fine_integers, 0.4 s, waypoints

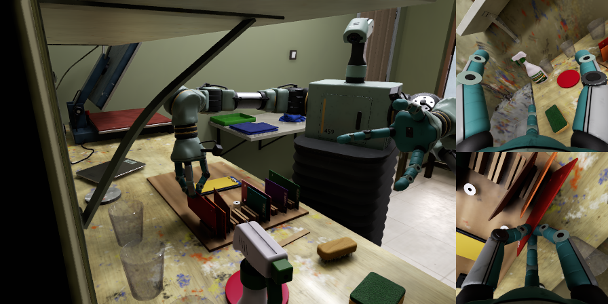R 626 -212 94, 6 17 -98, 94 -34 0, 0, tips 0 -9 147, 5 4 146, -6 4 146. L 542 199 287, 91 -40 -8, -41 -90 -16, 142, tips 0 82 147, 71 -41 147, -71 -41 147. Base. Camera 1116 298 445, -74 -59 -32, -62 78 -1
62623,-21179,9399,-24813,-17435,-2220,0,0,-927,14654,543,408,14577,-597,403,14607,54171,19877,28658,21060,-6160,19995,14210,0,8201,14657,7109,-4106,14652,-7110,-4104,14653,0,0,0

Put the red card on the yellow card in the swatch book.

59847,-24095,12952,-24173,-15819,-6317,126,0,404,13964,-838,-473,13562,989,-573,13500,54101,19913,28688,21044,-6178,20026,14210,0,8202,14656,7110,-4106,14652,-7111,-4104,14652,11,11,1
